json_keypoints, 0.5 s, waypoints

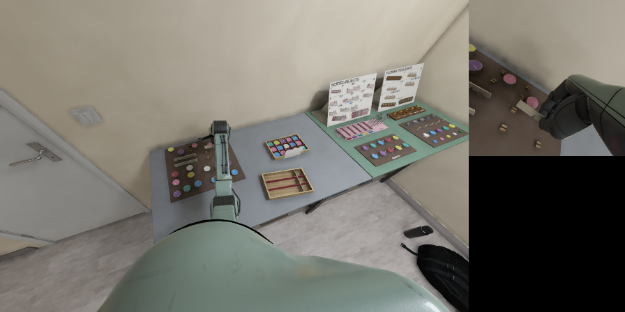R 744 -138 933, 1 0 -100, 100 -9 1, 0, tips 20 47 148, 30 63 150, 8 63 149, -13 49 72. Base. Head -20 52. Camera 101 -26 1635, 58 -21 -79, -34 -94 0
{"arm": {"points": [743.2, -137.8, 1053.1, 734.5, -137.1, 933.0, 754.4, -139.0, 933.2], "thumb": [19.6, 47.1, 147.7], "index": [30.2, 63.4, 149.8], "middle": [8.0, 63.2, 149.2], "ring": [-13.5, 49.1, 71.8]}, "base": [0.0, 0.0, 0.000], "head": [-0.350, 0.906]}

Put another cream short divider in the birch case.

{"arm": {"points": [663.0, -207.5, 1061.0, 655.5, -205.2, 940.8, 673.5, -213.9, 941.2], "thumb": [21.4, 60.0, 142.9], "index": [28.7, 56.6, 147.2], "middle": [7.4, 56.9, 146.0], "ring": [-13.5, 50.6, 68.0]}, "head": [-0.348, 0.907]}
